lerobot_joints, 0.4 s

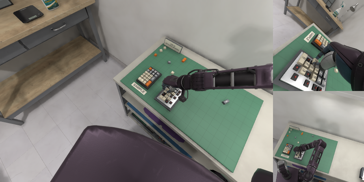R joints 100 24 -139 109 40 -12 54, 429 3 58, 0 0 -100, 34 94 0, 5, tips 12 26 104, 13 49 106, 6 37 56, -8 34 50, -18 34 45. Torso joints 735. Base. Camera 109 25 587, 42 20 -89, 42 -91 0
{"j1.pos": 99.7, "j2.pos": 23.6, "j3.pos": -138.9, "j4.pos": 108.7, "j5.pos": 40.2, "j6.pos": -11.7, "j7.pos": 53.7, "grip.pos": 6, "thumb_x.pos": 12.5, "thumb_y.pos": 25.9, "thumb_z.pos": 104.4, "index_x.pos": 13.1, "index_y.pos": 49.1, "index_z.pos": 106.1, "middle_x.pos": 5.6, "middle_y.pos": 37.4, "middle_z.pos": 56.1, "ring_x.pos": -8.3, "ring_y.pos": 34.4, "ring_z.pos": 50.1, "little_x.pos": -17.9, "little_y.pos": 34.0, "little_z.pos": 45.2, "t1.pos": 735.3, "forward.pos": 0.0, "left.pos": 0.0, "turn_left.pos": 0.0}

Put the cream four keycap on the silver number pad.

{"j1.pos": 99.3, "j2.pos": 23.3, "j3.pos": -139.2, "j4.pos": 108.0, "j5.pos": 40.1, "j6.pos": -10.9, "j7.pos": 53.3, "grip.pos": 5, "thumb_x.pos": 12.5, "thumb_y.pos": 24.8, "thumb_z.pos": 104.4, "index_x.pos": 13.1, "index_y.pos": 50.1, "index_z.pos": 106.1, "middle_x.pos": 5.6, "middle_y.pos": 37.4, "middle_z.pos": 56.1, "ring_x.pos": -8.5, "ring_y.pos": 33.7, "ring_z.pos": 50.5, "little_x.pos": -17.2, "little_y.pos": 33.5, "little_z.pos": 45.4, "t1.pos": 735.4, "forward.pos": 0.1, "left.pos": 0.0, "turn_left.pos": 0.0}
